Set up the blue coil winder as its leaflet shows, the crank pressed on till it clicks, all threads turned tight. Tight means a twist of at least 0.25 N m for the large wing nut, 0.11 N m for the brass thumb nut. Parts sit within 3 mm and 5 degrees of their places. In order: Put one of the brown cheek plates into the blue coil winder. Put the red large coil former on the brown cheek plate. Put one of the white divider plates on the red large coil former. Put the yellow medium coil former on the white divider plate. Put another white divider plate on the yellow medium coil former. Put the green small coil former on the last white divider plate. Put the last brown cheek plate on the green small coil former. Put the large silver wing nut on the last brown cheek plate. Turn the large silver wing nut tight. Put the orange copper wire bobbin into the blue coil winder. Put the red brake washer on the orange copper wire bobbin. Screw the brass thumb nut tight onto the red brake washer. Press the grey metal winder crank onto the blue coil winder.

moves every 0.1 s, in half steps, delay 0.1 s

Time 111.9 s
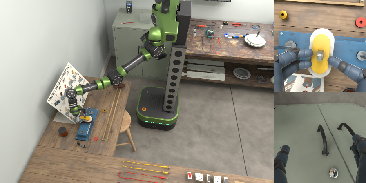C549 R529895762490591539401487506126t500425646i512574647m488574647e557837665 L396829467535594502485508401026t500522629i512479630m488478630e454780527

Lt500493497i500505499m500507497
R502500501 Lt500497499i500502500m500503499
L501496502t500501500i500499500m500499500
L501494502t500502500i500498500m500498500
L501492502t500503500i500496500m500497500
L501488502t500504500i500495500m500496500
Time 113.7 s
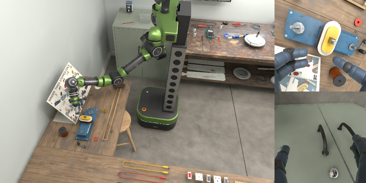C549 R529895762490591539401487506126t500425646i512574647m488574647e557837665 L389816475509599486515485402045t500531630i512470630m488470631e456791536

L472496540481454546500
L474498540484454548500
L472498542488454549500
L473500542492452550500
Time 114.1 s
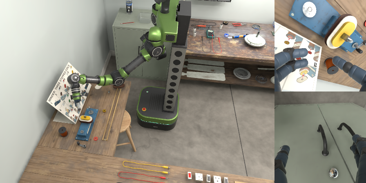C549 R529895762490591539401487506126t500425646i512574647m488574647e557837665 L384816481488596476543483411045t500531630i512469630m488470631e457797541

L475504543495454553500
L477508545499454554500
L481514546503454555500
L484518548508454554500
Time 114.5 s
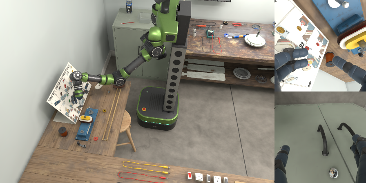C549 R529895762490591539401487506126t500425646i512574647m488574647e557837665 L380817488468590469566498425045t500531630i512469630m488470631e460803545

L488524549511454555500
L495530546515454556500
L501536548519454557500
L508542546525454557500
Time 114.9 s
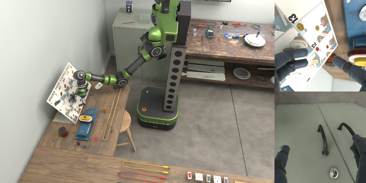C549 R529895762490591539401487506126t500425646i512574647m488574647e557837665 L377821495450579465579525445045t500531630i512469630m488470631e465810549

L514546546530454556500
L520550545537452554500
L524556546543450554500
L526558549552448550500
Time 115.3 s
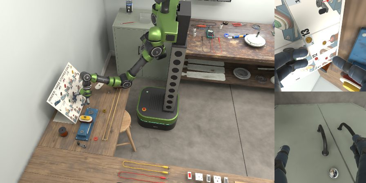C549 R529895762490591539401487506126t500425646i512574647m488574647e557837665 L379829502437568463578557473045t500531630i512469630m488470631e474819553

L529558552560448546500
L532554557565448541500
L533548561568448538500
L535538566569448534500
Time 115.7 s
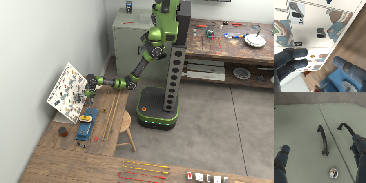C549 R529895762490591539401487506126t500425646i512574647m488574647e557837665 L383838511431564466563576516045t500531630i512469630m488470631e484826554

L536528571573450529500
L536518572574450523500
L536508572574450517500
L534498570572450510500
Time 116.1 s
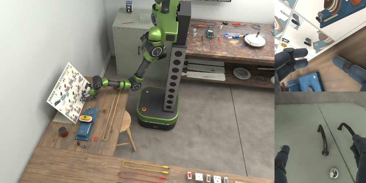C549 R529895762490591539401487506126t500425646i512574647m488574647e557837665 L389842522430566472541569560045t500531630i512469630m488470631e492830556

L533492568572450504500
L531488565568450496500
L530488563565450491500
L528486562562450486500
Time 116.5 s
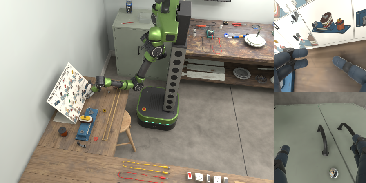C549 R529895762490591539401487506126t500425646i512574647m488574647e557837665 L394841533437575480520541589045t500531630i512469630m488470631e496832557

L528488562561448484500
L530488565559444483500
L530488565554442486500
L523490550540454491500
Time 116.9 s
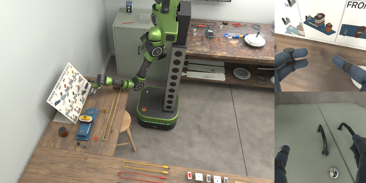C549 R529895762490591539401487506126t500425646i512574647m488574647e557837665 L399839544450586489489506599045t500531630i512469630m488470631e498833559

L514492531
hold
L503498505504496499500
hold
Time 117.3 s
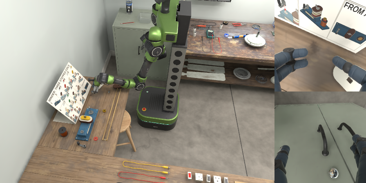C549 R529895762490591539401487506126t500425646i512574647m488574647e557837665 L400839547452587491481500598045t500531630i512469630m488470631e500833560

L502498501
hold
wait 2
L510496522516480496500
L520492541530458490500
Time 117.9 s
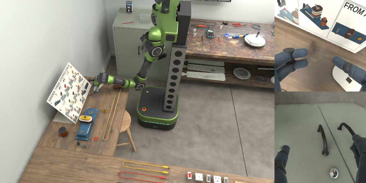C549 R529895762490591539401487506126t500425646i512574647m488574647e557837665 L400838548453588492476496597045t500531630i512469630m488470631e500834560

L525488557538442484500
L528486562538438477500
L526488561535438472500
L525490559532438468500
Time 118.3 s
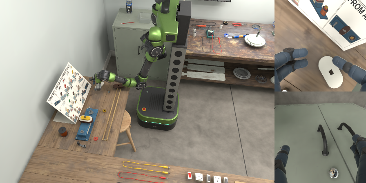C549 R529895762490591539401487506126t500425646i512574647m488574647e557837665 L404837556465594496449484584045t500531630i512469630m488470631e503835564

L523492558526438466500
L523496557521440462500
L521504552515446463500
L518510545510456463500
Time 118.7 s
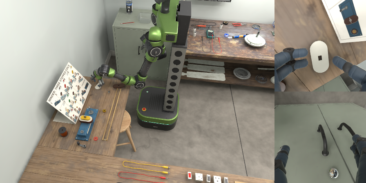C549 R529895762490591539401487506126t500425646i512574647m488574647e557837665 L408837565484599500422488561045t500531630i512469630m488470631e500834566

L514512531506472473500
L507506519502484484500
L504502507
hold
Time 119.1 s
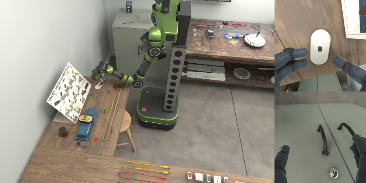C549 R529895762490591539401487506126t500425646i512574647m488574647e557837665 L410838569497600501413496550045t500531630i512469630m488470631e497833568

hold
hold
L502516501
L502532499502502501500
L504548499
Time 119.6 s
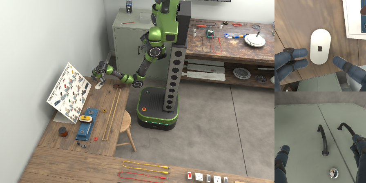C549 R529895762490592539401487506126t500425646i512574647m488574647e557837665 L410840569497600501414496550045t500531630i512469630m488470631e498834568

L504552499
L504548499
L502538501500500500500
L502524501
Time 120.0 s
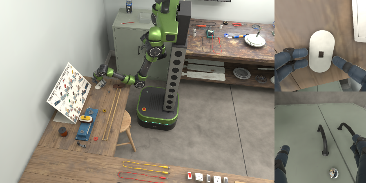C549 R529895762490592539401487506126t500425646i512574647m488574647e557837665 L410849569497600502414496551045t500531630i512469630m488470631e502835568

hold
hold
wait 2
Li500505500m500505500
hold
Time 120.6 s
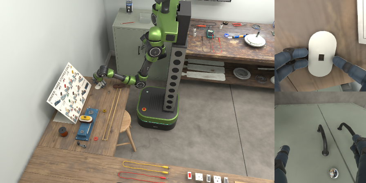C549 R529895762490591539401487506126t500425646i512574647m488574647e557837665 L410850569497600502414496551045t500531630i512469630m488470630e503835568

Lm500505500
Lt500499499i500499500m500501500
Lt500495498i500501499m500502499
hold
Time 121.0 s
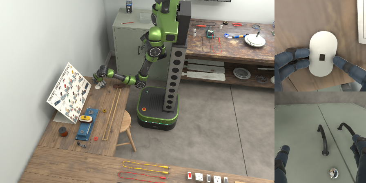C549 R529895762490591539401487506126t500425646i512574647m488574647e557837665 L410850569497600502414496551041t500531629i512473630m488473631e503835568

Li500502500
Li500502500m500502499
Lt500497499
Lm500502500
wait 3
L501498498
L501494498
L501488498
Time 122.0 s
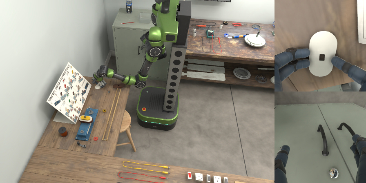C549 R529895762490592539401487506126t500425646i512574647m488574647e557837665 L410849569497600502414496551038t500529628i512474630m488474630e503835568

L502478501
L502468499499502502500t500496499i500503499m500503499
L501462488499512510500m500504499
L499460473496524520500t500495499i500504499
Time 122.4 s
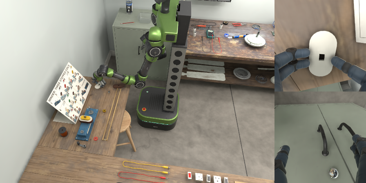C549 R529895762490591539401487506126t500425646i512574647m488574647e557837665 L410846569496600502414496551038t500529628i512474630m488474631e501835568

L499464460493540531500m500505499
L501470452487552538500t500493498i500505499
L500476448482560543500i500506498m500506498
L501480446475564545500t500492497
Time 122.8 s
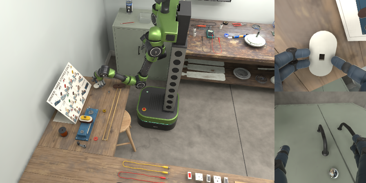C549 R529895762490591539401487506126t500425646i512574647m488574647e557837665 L410841563481598500429486569038t500529629i512474630m488474631e505835566

L499480444469568543500
L498482441462570537500t500491496i500507497m500507497
L497480437455574533500
L494480434449574527500t500489496i500508497m500508497
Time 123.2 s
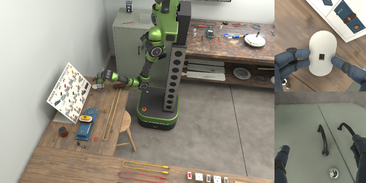C549 R529895762490591539401487506126t500425646i512574647m488574647e557837665 L409838554458591495462487591038t500529629i512474630m488474631e507836564

L496480434443572525500
L497482439440566527500
L498484441438560528500
L497484445436554528500
